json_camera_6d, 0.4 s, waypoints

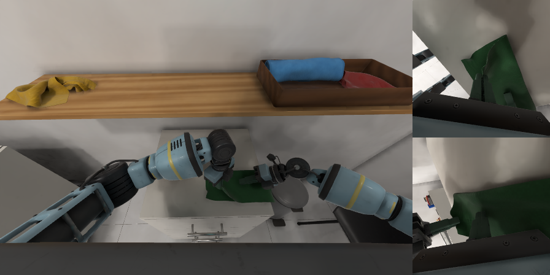R 152 184 580, -80 37 48, 60 53 60, 0. L 49 181 536, 3 77 64, 68 -48 55, 3. Base. Head 0 49. Camera 1324, 0 -66 -75
{"right": {"position": [0.152, 0.184, 0.580], "rotation": [0.036, -0.767, 0.641, 0.605, 0.527, 0.597], "gripper": 0.000}, "left": {"position": [0.049, 0.181, 0.536], "rotation": [-0.735, -0.415, 0.536, 0.677, -0.484, 0.554], "gripper": 0.003}, "base": [0.000, 0.000, 0.000], "head": [0.002, 0.851]}

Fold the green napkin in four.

{"right": {"position": [0.153, 0.186, 0.582], "rotation": [0.036, -0.767, 0.640, 0.609, 0.525, 0.595], "gripper": 0.000}, "left": {"position": [0.050, 0.184, 0.542], "rotation": [-0.735, -0.398, 0.549, 0.677, -0.466, 0.569], "gripper": 0.003}, "base": [0.000, 0.000, 0.000], "head": [0.002, 0.849]}
